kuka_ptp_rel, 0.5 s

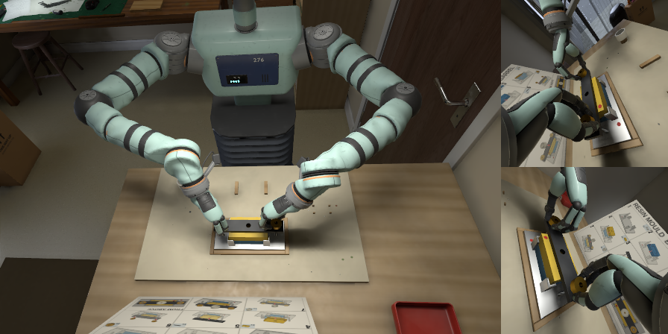R joints 93 54 -77 99 87 -64 60, 570 -75 974, 1 0 -100, 86 51 1, 17, tips 11 25 104, 20 57 105, 4 52 105. L joints 90 52 -74 86 122 -61 -5, 565 70 975, -1 -1 -100, -35 94 0, 14, tips 18 -27 104, 19 -50 104, 5 -55 105. Torso joints 222. Base. Camera 907 63 1683, -59 -7 -81, -2 100 -7

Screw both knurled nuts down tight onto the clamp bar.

R: PTP_REL {A1 -0.82, A2 0.15, A3 0.97, A4 -0.82, A5 2.45, A6 1.72, A7 -6.97}
R: GRIP(21.1)
R: SET_thumb({thumb_x -12.3, thumb_y -29.5, thumb_z 11.7})
R: SET_index({index_x 3.1, index_y 20.7, index_z 6.6})
R: SET_middle({middle_x -0.2, middle_y 12.1, middle_z 4.7})
L: PTP_REL {A1 1.00, A2 0.97, A3 -1.60, A4 2.15, A5 -3.66, A6 2.37, A7 6.06}
L: GRIP(17.5)
L: SET_thumb({thumb_x 9.0, thumb_y 31.9, thumb_z 15.3})
L: SET_index({index_x 1.6, index_y -10.9, index_z 4.0})
L: SET_middle({middle_x 1.7, middle_y -17.8, middle_z 7.3})
